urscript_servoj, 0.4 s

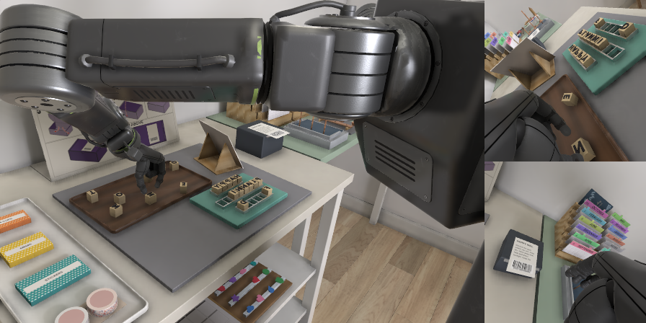R joints 106 43 -107 111 63 -68 76, 553 -134 1050, 0 0 -100, 100 0 0, 81, tips 13 -10 103, 18 89 104, 3 90 105, -11 90 102, -24 88 86. L joints 86 73 -117 91 128 -35 -68, 471 353 856, 0 0 -100, -53 85 0, 14, tips 12 -21 104, 13 -58 105, 6 -37 62, -9 -34 56, -18 -33 50. Torso joints 749. Base. Camera -247 459 1275, 82 -37 -43, -37 -92 9
servoj([1.8572, 0.7444, -1.8610, 1.9311, 1.1033, -1.1895, 1.3195]) # right
rq_move(0) # right
set_thumb([0.013, -0.010, 0.103]) # right
set_index([0.018, 0.089, 0.104]) # right
set_middle([0.003, 0.090, 0.105]) # right
set_ring([-0.011, 0.090, 0.102]) # right
set_little([-0.024, 0.088, 0.086]) # right
servoj([1.4995, 1.2712, -2.0494, 1.5942, 2.2370, -0.6166, -1.1782]) # left
rq_move(212) # left
set_thumb([0.012, -0.021, 0.104]) # left
set_index([0.013, -0.058, 0.105]) # left
set_middle([0.006, -0.037, 0.062]) # left
set_ring([-0.009, -0.034, 0.056]) # left
set_little([-0.018, -0.033, 0.050]) # left
set_torso([0.749])
set_base([0.000, 0.000, 0.0000])

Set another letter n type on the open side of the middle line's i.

servoj([1.4541, 1.2538, -2.0375, 1.5644, 2.2711, -0.5978, -1.2274]) # left
rq_move(211) # left
set_thumb([0.013, -0.022, 0.104]) # left
set_index([0.013, -0.057, 0.105]) # left
set_ring([-0.009, -0.034, 0.055]) # left
